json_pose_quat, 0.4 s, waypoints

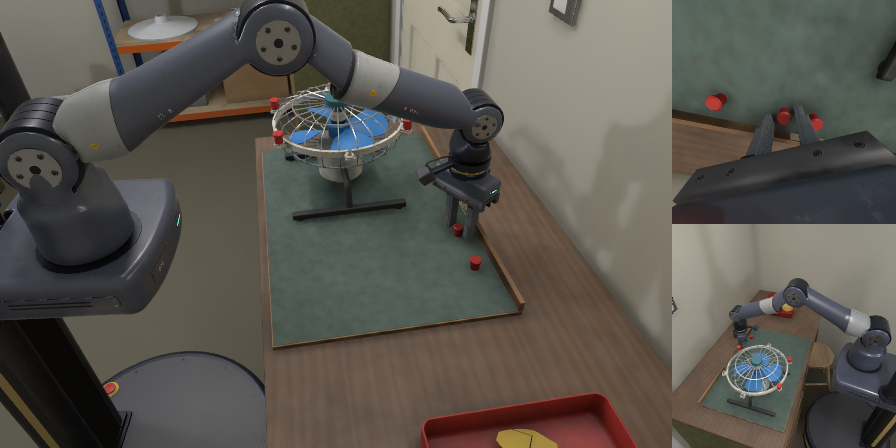R 692 87 853, 0 0 -100, -61 80 0, 31. Base. Camera 474 -633 1465, -1 77 -64, 100 -2 -4
{"arm": {"position": [0.692, 0.087, 0.853], "rotation": [0.000, -0.319, 0.948, -0.001], "gripper": 0.031}, "base": [0.000, 0.000, 0.000]}

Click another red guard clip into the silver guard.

{"arm": {"position": [0.693, 0.087, 0.847]}}
